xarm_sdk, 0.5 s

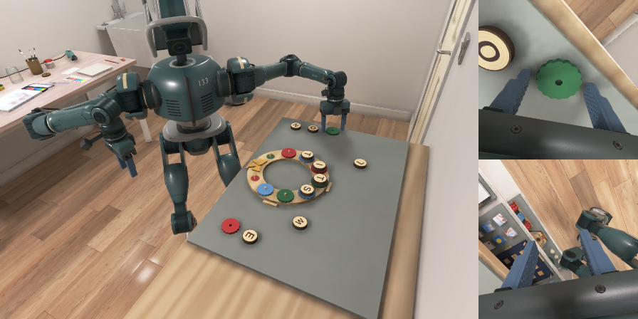R 373 -233 156, 0 0 -100, -84 -54 0, 54. L 185 576 33, 13 -1 -99, 17 99 1, 70. Base. Camera 1196 -4 760, -78 13 -62, 21 97 -7
right.set_servo_cartesian([373.3, -233.0, 156.1, 179.9, 0.3, -57.1])
right.set_gripper_position(417)
left.set_servo_cartesian([184.9, 575.5, 32.8, 179.2, 7.2, 170.0])
left.set_gripper_position(539)
base.move(0.0, 0.0, 0.0)

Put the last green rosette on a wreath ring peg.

right.set_servo_cartesian([373.5, -233.2, 155.9, 179.9, 0.3, -57.1])
left.set_servo_cartesian([184.5, 575.4, 28.0, 179.2, 7.2, 170.0])
left.set_gripper_position(400)
base.move(0.0, -0.1, 0.0)
